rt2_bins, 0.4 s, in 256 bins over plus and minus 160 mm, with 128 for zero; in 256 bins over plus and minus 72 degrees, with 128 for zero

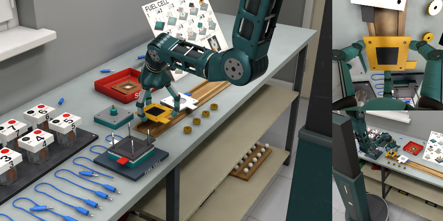R 449 -66 55, 0 0 -100, -84 54 0, 94, tips 0 -59 152, 50 29 152, -42 24 152. Base. Camera -341 933 744, 53 -70 -48, -80 -60 0

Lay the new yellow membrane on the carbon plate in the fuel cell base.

0 121 148 175 128 128 128 119 128 128 128 128 127 129 127 127 129 128 128 128
